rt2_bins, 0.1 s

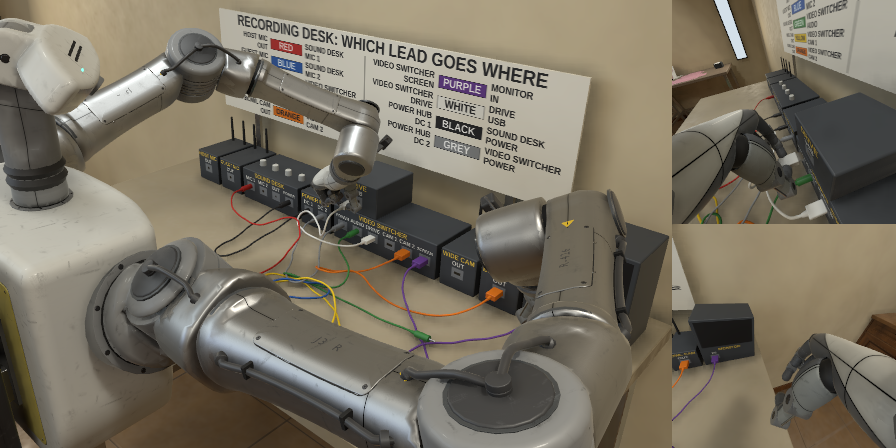R 500 -444 1092, 27 33 -91, 77 -64 0, 10, tips 17 32 122, 18 69 124, 7 47 80, -11 43 71. L 752 149 974, 39 0 -92, 1 -100 0, 3, tips 17 -37 122, 19 -65 124, 7 -49 68, -11 -46 60. Base. Camera -237 -737 1609, 65 60 -45, 68 -73 0

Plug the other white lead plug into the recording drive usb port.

0 128 128 128 128 128 128 231 128 128 128 128 128 128 128 128 128 128 128 128 128 128 128 128 128 128 255 128 128 128 128 128 128 128 128 128 128 128 128 128 128 128
